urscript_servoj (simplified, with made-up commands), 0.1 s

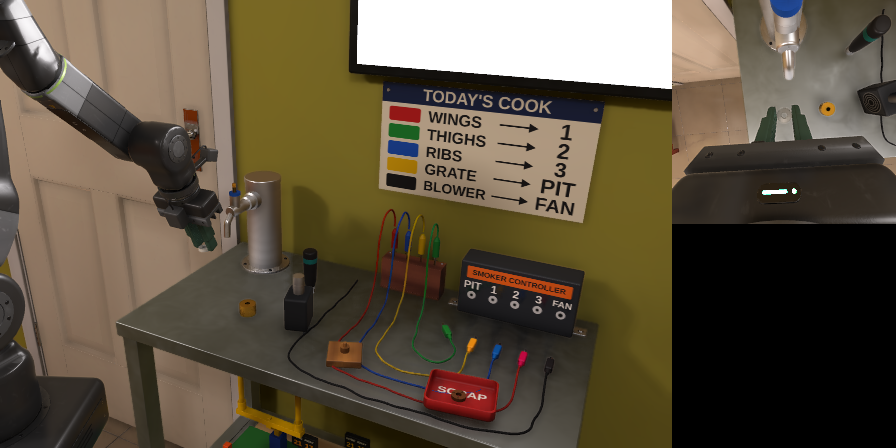R joints 25 20 112 0 26 1, 418 -236 126, 35 -17 -92, -42 -91 0, 21. Torso joints 385. Camera -612 -515 596, 92 3 -38, 4 -100 1
servoj([0.4288, 0.3457, 1.9472, -0.0078, 0.4457, 0.0128])
rq_move(205)
set_torso([0.385])

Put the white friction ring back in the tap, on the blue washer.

servoj([0.4338, 0.2515, 1.8712, 0.0061, 0.6078, 0.0033])
rq_move(211)
